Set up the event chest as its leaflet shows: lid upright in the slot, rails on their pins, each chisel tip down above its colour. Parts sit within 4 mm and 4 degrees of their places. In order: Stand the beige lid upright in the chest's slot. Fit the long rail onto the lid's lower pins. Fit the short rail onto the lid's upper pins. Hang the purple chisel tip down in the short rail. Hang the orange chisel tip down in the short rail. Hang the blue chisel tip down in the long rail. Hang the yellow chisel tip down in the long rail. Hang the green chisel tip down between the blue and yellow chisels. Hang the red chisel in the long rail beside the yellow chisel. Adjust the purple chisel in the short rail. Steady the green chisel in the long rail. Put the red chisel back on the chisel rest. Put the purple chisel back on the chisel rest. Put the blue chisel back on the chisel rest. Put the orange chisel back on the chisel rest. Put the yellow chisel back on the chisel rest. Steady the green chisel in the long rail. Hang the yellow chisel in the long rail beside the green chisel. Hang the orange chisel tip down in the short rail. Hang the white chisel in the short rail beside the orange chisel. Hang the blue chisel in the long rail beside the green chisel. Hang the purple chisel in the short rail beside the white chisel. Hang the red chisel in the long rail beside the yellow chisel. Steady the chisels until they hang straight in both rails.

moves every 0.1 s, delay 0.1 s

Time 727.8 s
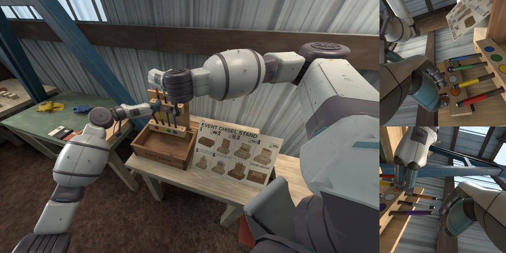C543 R476564397519536591405484527022t521537653i530580655m506579654e602536360 L451599398526527593405523520025t521465653i530419655m506420655e394628253 E468544

R502504499 L496504502
R501507500 L499507500
R500506501 L500506500
hold
R500500500
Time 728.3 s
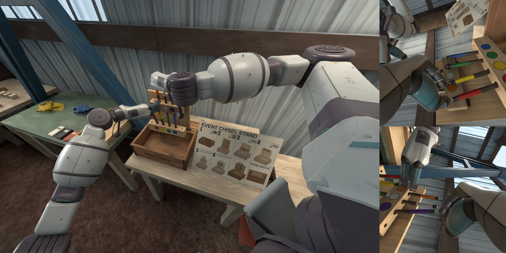C543 R478566397518536592404484525022t521537653i530580655m506579654e605537359 L449601399525527593405523519025t521465653i530419655m506419655e395628252 E468544

hold
hold
hold
R501501500 L500502500501500501500t500498500i500501500m500501500
R501503500 L500504500501500502500t500499500m500502500
R501503500 L500504499t500499500e496498498
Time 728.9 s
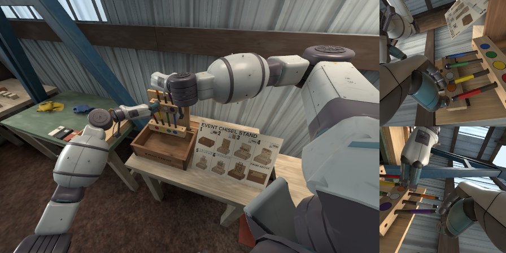C543 R478567397518536592405484525022t521537653i530580655m506579654e605537359 L449602399524526593404522519024t521464653i530420655m506420655e395628252 E468544

R501502500 L500502500500500501500e496498498
R501501500 L499501500
hold
R500501500
L500500500
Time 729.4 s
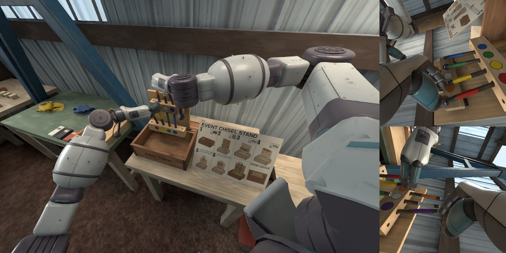C543 R478567397518536592405484525022t521537653i530580655m506579654e606538358 L449603399524526593404521519023t521464653i530420655m506421655e394628252 E468544

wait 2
R500502500 L500502500500499501500
R502504501 L502504499501500502500t500498500i500502500m500502500
R510503505e512498494 L509503497501504502500t500497499m500501499
R519499509 L516500496500507500500t501493498i499504499m500503499
R519498509 L516500497499507500500t502489497i500506498m500504498
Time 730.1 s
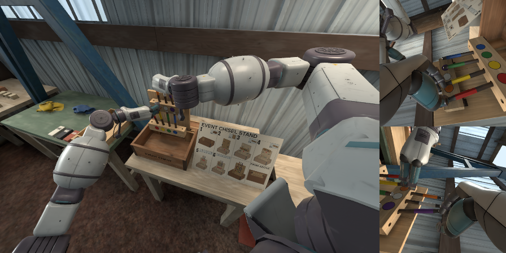C543 R480568397518536592405484525022t521537653i530580655m506579654e607538358 L450603399525525593404519521020t521462653i530422655m506422655e395628252 E468544

R513500507i500499499 L511501499499505500500m500503499
Ri500498499 L505501500t501495499i500503499
Lt500499500
R498498500 L499498500t499509502i500495502m500498501
R499495500 L500495500t499509503i501494503
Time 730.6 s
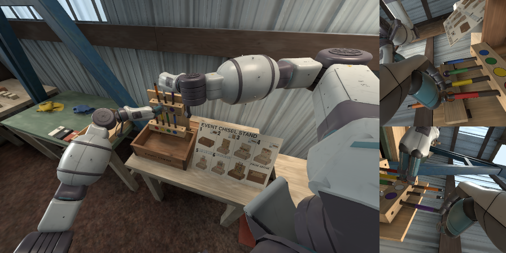C543 R485568400518536592405484525021t521537653i530579654m506579654e613538354 L455603398532526591406520527005t522452651i529428653m506425653e395628254 E468544

R501492501 L501492501i501494502
R501490500i500501500 L501490500i500498501
R500493500 L500492500i500500499
hold
R499500500 Li500501500
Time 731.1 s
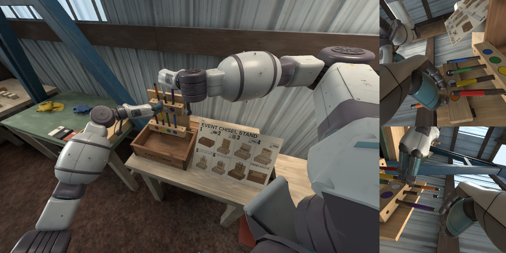C543 R485564400518536592405484525022t521537653i530579654m506579654e613537354 L455600397532526591406519527018t521461654i530422655m506423654e394626255 E468544

hold
Li500501500
hold
R498498500
R494497501500501500500 L499499500
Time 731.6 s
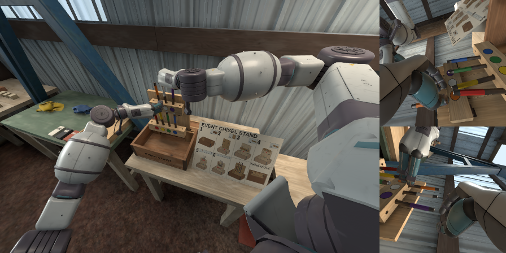C543 R485564400518536592405484525022t521537653i530579654m506579654e613537354 L455600397532526591406520527018t521461654i530423655m506423654e395626255 E468544

R488498502500502501500 L498499500501501501500
R483500503499503501500 L497500501501502502500
R479501504499504501500 L497502502501502503500
R477500504499505501500e466494516 L497502502501502503500
R475501504499505502500e463494516 L497502501502502504500
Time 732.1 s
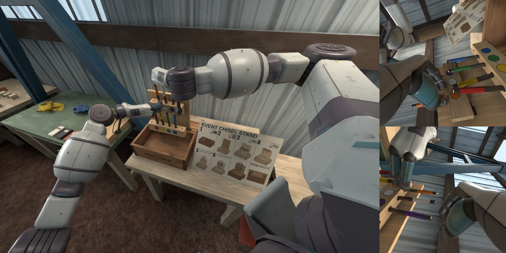C543 R478564401522537590406483530022t521537653i530579654m506579654e605536359 L454600398533526591406516530018t521461654i530423655m506423654e394625256 E468544

R474500504500505502500 L497501501502503504500
R475502504500505502500 L497503501501503504500
R477500504500505502500 L497501502501502503500
R480500504499504501500 L498500502501502503500
R483501503499503501500 L498502501
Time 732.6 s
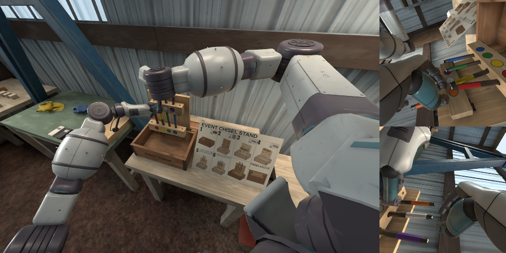C543 R466564403529539588410480538022t521537653i530579654m506579654e587535366 L453600399535525590406510534018t521461654i530423655m506423654e393623257 E468544

R489500502500502501500 L499501500500501501500
R494501501 L499501500500500501500
R498502500 L500501500
R499503500500500500500
R500503500
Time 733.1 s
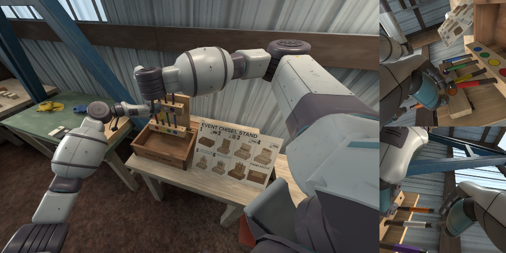C543 R461565404530539587411479541022t521537653i530579654m506579654e580535369 L452601399536526590407508535018t521461654i530423655m506423654e393622258 E468544

L500501500
hold
hold
L500501500
L500503500
L500504500
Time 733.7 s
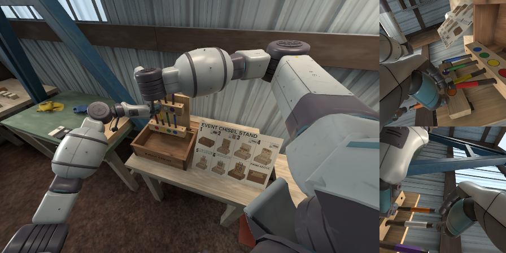C543 R461565404531539587411479541022t521537653i530579654m506579654e579535369 L452602399536526590407508535018t521461654i530423655m506423654e393623258 E468544

L500504500
hold
L502502500
L508501497
L514501494i500499500
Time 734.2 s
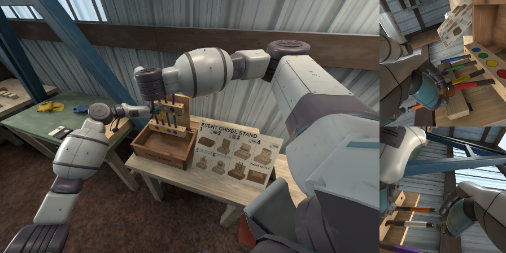C543 R461565404531539587411479541022t521537653i530579654m506579654e579535369 L452603399536526590407508535017t521461654i530423654m506423654e393623258 E468544

L512501494
L508501496
hold
L500501500
L495500503
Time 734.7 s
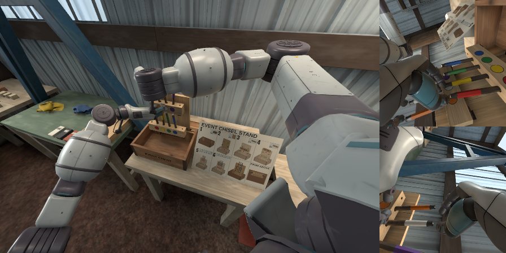C543 R461565404531539587411480541022t521537653i530579654m506579654e579535369 L457603397536526590407508535018t521461654i530423654m506423654e394625256 E468544

L491500505
L492500505
L495501503
L498499501i500500501
L499497500
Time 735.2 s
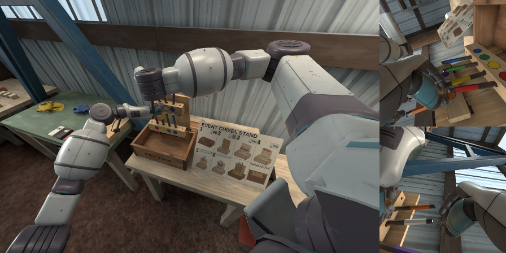C543 R461565404531539587411480541022t521537653i530579654m506579654e579535369 L454603398536526590407508535018t521461654i530422655m506423654e394624257 E468544

L499495500i500501500
L500494500
L500495500
hold
hold
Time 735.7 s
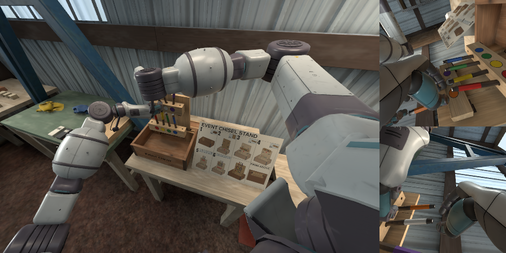C543 R461565404531539587411479541022t521537653i530579654m506579654e579535369 L454600398536526590407508535018t521461654i530423655m506423654e393623258 E468544

hold
R503497499 L499499500
R508495497500499499500 L497498500
R516496494500497499500e520495494 L495498499e495496499
R522499492500496498500 L494500498500501500500
